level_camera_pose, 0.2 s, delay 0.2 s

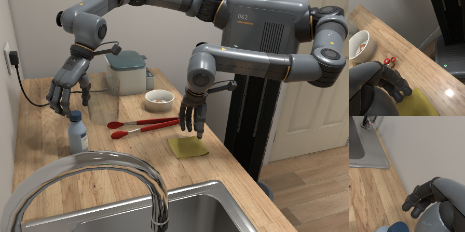R -253 432 771, 0 100 0, -50 1 -87, 56, tips 16 10 124, 27 83 124, 6 83 124, -16 82 121. L 94 524 818, 5 96 -26, 18 -27 -95, 55, tips 17 -10 124, 27 -82 125, 6 -83 125, -16 -83 121. Camera 585, 3 50 86, 100 -5 0
R437608443500600500450501413056t500500500i500500500m500500500r500500500 L523631455505596474518473405055t500500500i500500500m500500500r500500500

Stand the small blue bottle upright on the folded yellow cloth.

R436614443500600500450500413055t500500499 Lt501500500i500499500
